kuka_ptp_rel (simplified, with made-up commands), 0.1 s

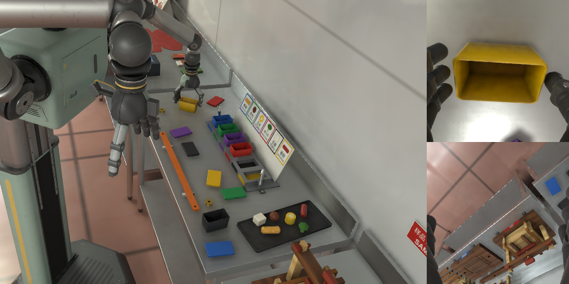R joints -15 147 35 101 -84 54 40, 455 -310 549, 0 0 -100, 0 100 0, 126, tips 0 -75 145, 23 74 147, 0 74 147, -23 74 147. L joints 90 101 -127 75 -54 8 -112, 209 739 49, 0 1 -100, 100 3 0, 97, tips 0 58 145, 23 -57 147, 0 -57 146, -23 -57 146. Torso joints 821. Base. Camera 797 -956 1101, -20 79 -58, 94 32 11

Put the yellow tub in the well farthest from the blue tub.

L: GRIP(84.9)
L: SET_thumb({thumb_x 0.0, thumb_y -3.6, thumb_z 0.0})
L: SET_index({index_x 0.0, index_y 3.5, index_z 0.0})
L: SET_middle({middle_x 0.0, middle_y 3.6, middle_z 0.0})
L: SET_ring({ring_x 0.0, ring_y 3.6, ring_z 0.0})
